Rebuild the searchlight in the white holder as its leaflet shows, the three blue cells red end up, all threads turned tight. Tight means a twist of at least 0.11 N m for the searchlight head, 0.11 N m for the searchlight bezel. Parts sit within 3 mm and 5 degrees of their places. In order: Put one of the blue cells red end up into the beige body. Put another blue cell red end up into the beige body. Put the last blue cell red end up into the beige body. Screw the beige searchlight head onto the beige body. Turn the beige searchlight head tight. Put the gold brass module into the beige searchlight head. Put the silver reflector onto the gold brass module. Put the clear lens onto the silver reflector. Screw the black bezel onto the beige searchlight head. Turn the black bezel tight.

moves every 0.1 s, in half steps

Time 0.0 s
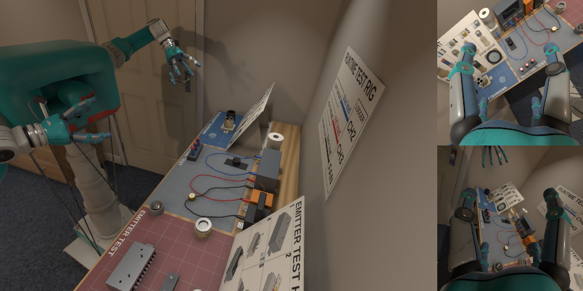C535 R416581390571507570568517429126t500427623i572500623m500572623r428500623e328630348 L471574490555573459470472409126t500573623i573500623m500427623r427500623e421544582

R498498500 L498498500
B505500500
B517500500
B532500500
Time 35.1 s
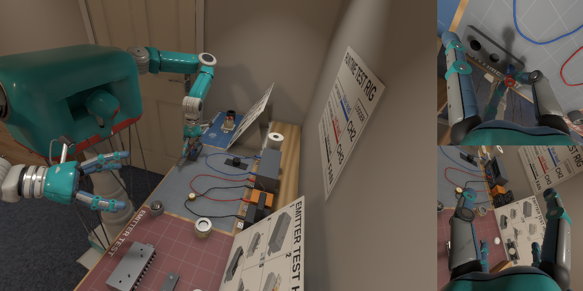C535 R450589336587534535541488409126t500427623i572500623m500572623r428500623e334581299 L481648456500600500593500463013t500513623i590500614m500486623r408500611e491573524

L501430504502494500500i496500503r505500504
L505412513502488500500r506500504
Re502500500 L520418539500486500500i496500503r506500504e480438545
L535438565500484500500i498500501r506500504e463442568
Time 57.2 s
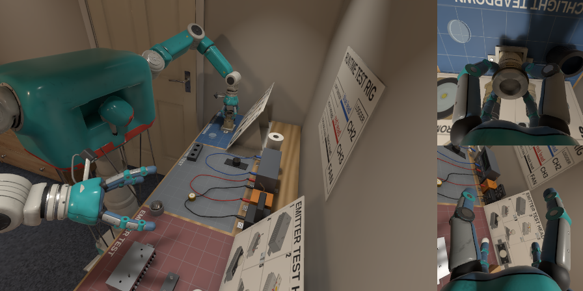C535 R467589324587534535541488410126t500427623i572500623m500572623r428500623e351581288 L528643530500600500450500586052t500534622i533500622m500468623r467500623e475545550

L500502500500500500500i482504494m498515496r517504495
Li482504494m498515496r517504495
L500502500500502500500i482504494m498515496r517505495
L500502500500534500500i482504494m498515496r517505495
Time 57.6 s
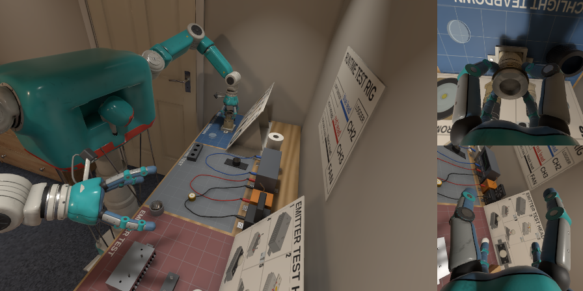C535 R467589324587534535541488410126t500427623i572500623m500572623r428500623e351581288 L528643530501600500452500588052t500534622i533500622m500468623r467500623e475545550

L500502500500576500500i482504494m498515496r517505495
L500502500500600502500i482505494m498515496r517505495
L500502500498606502500i482505494m498515496r517505495
L500502500498606500500i482505494m498515496r517505495
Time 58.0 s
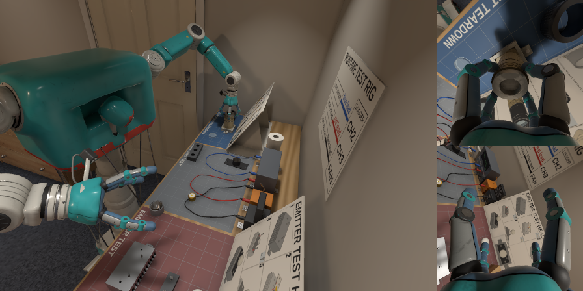C535 R467589324587534535541488410126t500427623i572500623m500572623r428500623e351581288 L528643530500600500522500598052t500533622i533500622m500467623r467500623e475546550

L500502502498606500500i482505494m498515496r517505495
L500502502500606500500i482505494m498515496r517505495
L500502502500606500500i482505494m498515496r517505495
L500502502500606500500t500489497i482505494m498515496r517505495
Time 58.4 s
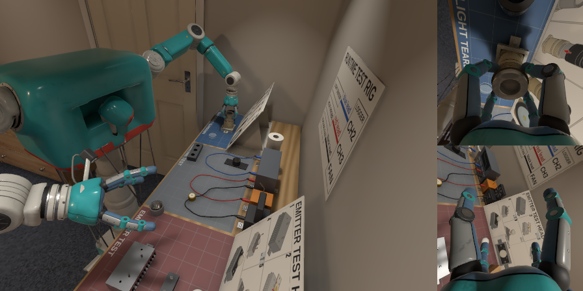C535 R467589324587534535541488410126t500427623i572500623m500572623r428500623e351581288 L528643530500600500584500555052t500533622i533500622m500467623r467500623e474546550

L500502502500606500500i482505494m498515496r517505495
L500502502500606500500i482505494m498515496r517505495
L500502502498606500500i482505494m498515496r518505495
L500502502498606500500i482505494m498515496r518505495
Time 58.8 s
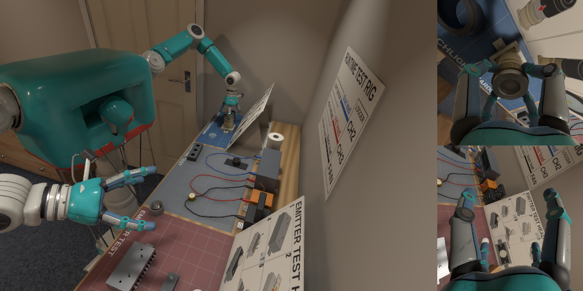C535 R467589324587534535541488410126t500427623i572500623m500572623r428500623e351581288 L528643530501600500598499480052t500533622i533500622m500467623r467500623e474546550

L500502502500606500500i482505494m498515495r518505494
L502502502500606500500i482505494m498515495r518505494
L502502502500606500500i482505494m498515495r518505494
L502502502498606500500i482505494m498515496r518505494
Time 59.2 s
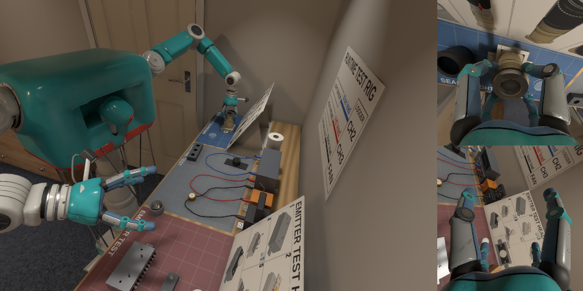C535 R467589324587534535541488410126t500427623i572500623m500572623r428500623e351581288 L528643530501600500556500417052t500533622i533500622m500467622r467500623e474546550

L500500502498606500500i483505494m498515496r518505494
L502500500500606500500i483505494m498515496r518505494
L502502500500606500500i483505494m498514496r518505494
L502500500498606500500i483505494m498514496r518505494
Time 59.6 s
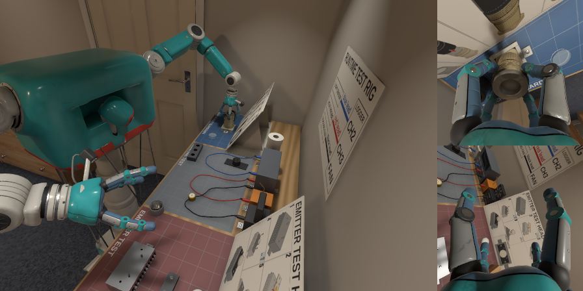C535 R467589324587534535541488410126t500427623i572500623m500572623r428500623e351581288 L528643530500600500482500402052t500533622i533500622m500467622r467500623e475546550

L502500500498606500500i483505495m498514496r518505494
L502502500498606500500i483505495m498514496r518505494
L502500500500606500500t500488496i483505494m498514496r518505494
L502500500500606500500i483505494m498514496r518505494
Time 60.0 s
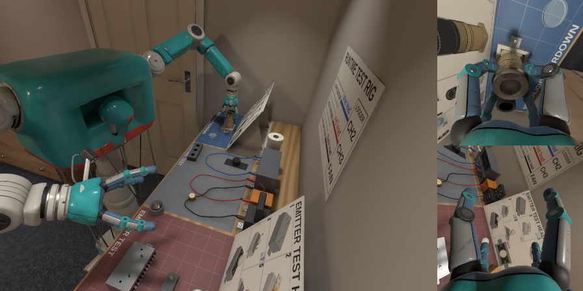C535 R467589324587534535541488410126t500427623i572500623m500572623r428500623e351581288 L528643530500600501418501443052t500533622i533500622m500467622r467500623e475546550

L502502500498604500500t500490497i485503496m498512497r516503495
L500502500498604500500t500496499i494502499m499505499r507502499
L500502500498602500500t500501500i501500500m500499500r499500500
L500502498498572500500t500502500i502500500m500498500r498500500
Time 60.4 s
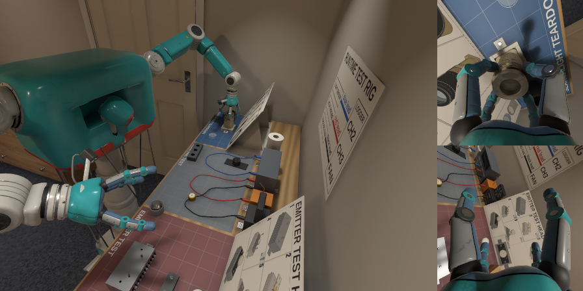C535 R467589324587534535541488410126t500427623i572500623m500572623r428500623e351581288 L528643530501600500401501512055t500535622i535500622m500466622r466500623e474546550

L500502500500530500500t500503500i503500500m500497500r497500500
L500500500t500503500i503500500m500497500r497500500
Lm500497500
L500496500500498500500m500497500r497500500
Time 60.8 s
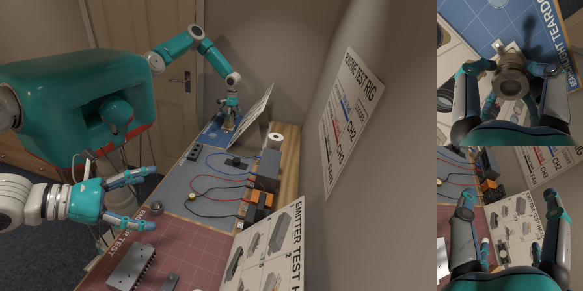C535 R467589324587534535541488410126t500427623i572500623m500572623r428500623e351581288 L528644530501600501402500518061t500538622i537500622m500463622r463500623e475546550

L500496500500464500500i502500500
L500498500500420500500t500501501i502500501m500498501
L498498500500398500500
L498498500500392500500
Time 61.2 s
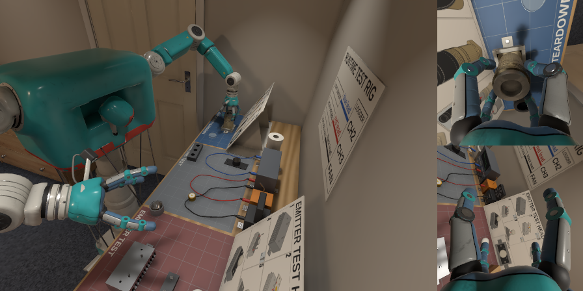C535 R467589324587534535541488410126t500427623i572500623m500572623r428500623e351581288 L529644530501600500408501462065t500539623i539500623m500461623r462500623e475546550

L498498502500390500500r499500500
L498498502502390500500
L498498502502390500500
L500498500500392500500
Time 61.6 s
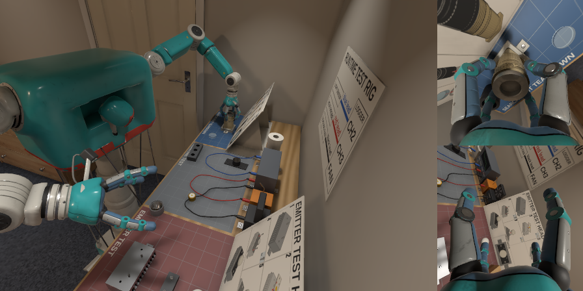C535 R467589324587534535541488410126t500427623i572500623m500572623r428500623e351581288 L528644530500600501465501406065t500539623i540500623m500461623r461500623e475546550

L500498500500392500500
L500498500500390500500
L498498500502390500500
L498496500502390500500
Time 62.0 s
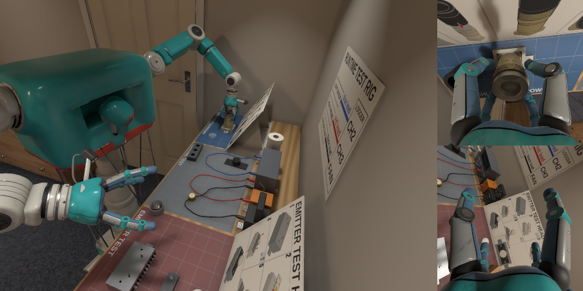C535 R467589324587534535541488410126t500427623i572500623m500572623r428500623e351581288 L528644530500600500543500410065t500539623i540500623m500461623r461500623e475547550

L498498500500390500500
L500498502500390500500
L500498502502392500500
L500498500502390500500
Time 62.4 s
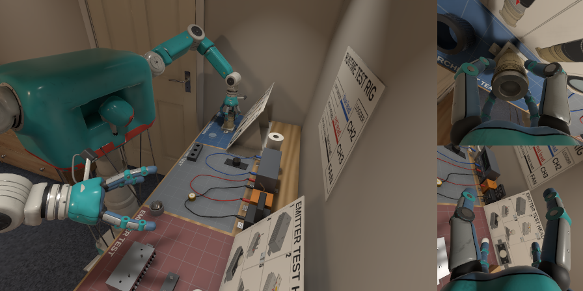C535 R467589324587534535541488410126t500427623i572500623m500572623r428500623e351581288 L528644530500600500595500469065t500539623i540500623m500461623r461500623e475547550

L500498500502390500500
L500498500500390500500
L498498500500390500500
L498496502502390500500
